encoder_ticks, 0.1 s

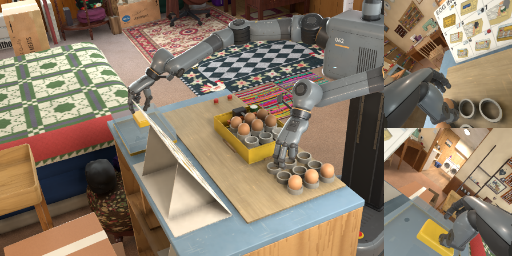R joints 62 72 -68 59 73 -37 30, 735 -571 903, 17 -5 -98, 93 -31 18, 22, tips 16 20 123, 26 72 125, 6 44 75, -13 40 67. L joints 99 52 -104 112 57 -66 104, 611 62 886, 0 0 -100, -98 -21 0, 53, tips 17 -12 124, 27 -81 125, 6 -82 125, -13 -40 66. Torso joints 561. Base. Camera 1539 758 1704, -54 -67 -51, -74 66 -9
2754,2871,1275,2724,2878,1629,2391,22,16,20,123,26,72,125,6,44,75,-13,40,67,3172,2644,864,3320,2699,1295,3236,53,17,-12,124,27,-81,125,6,-82,125,-13,-40,66,561,0,0,2048

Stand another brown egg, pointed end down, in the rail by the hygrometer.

2755,2870,1275,2722,2879,1630,2389,22,17,20,123,26,72,125,6,44,75,-13,40,67,3153,2698,843,3322,2673,1341,3200,53,17,-12,124,26,-81,125,6,-82,125,-13,-40,66,560,0,0,2048
